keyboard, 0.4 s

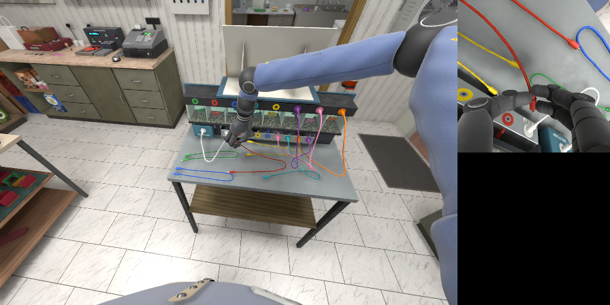R 45 622 642, -10 99 12, -87 -2 -50, 1, tips 0 -15 159, 15 4 160, -15 14 161. Base. Camera 707, 0 73 68, 100 0 0

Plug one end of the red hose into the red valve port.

> a2 r9 w27 i1 e26 x1 thumb 0 1 -1
